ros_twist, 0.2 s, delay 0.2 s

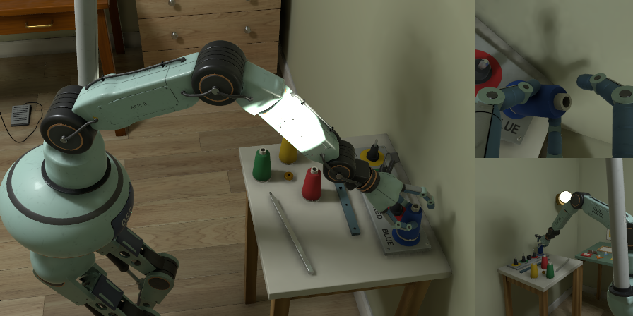R 771 69 106, 80 8 -60, 37 -85 38, 49, tips 0 -28 147, 35 20 147, -24 16 148. Base. Camera 537 -908 1198, -14 69 -71, 98 21 0

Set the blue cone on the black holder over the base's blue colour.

twist: {linear: {x: 0.000, y: 0.000, z: 0.000}, angular: {x: 0.00, y: 0.00, z: 0.00}}
gripper: {position: 0.069}
thumb: {thumb_x: 0.000, thumb_y: -0.136, thumb_z: 0.020}
index: {index_x: 0.014, index_y: 0.012, index_z: 0.000}
middle: {middle_x: -0.113, middle_y: 0.105, middle_z: 0.030}
cmd_vel: {linear: {x: 0.000, y: 0.000}, angular: {z: 0.00}}
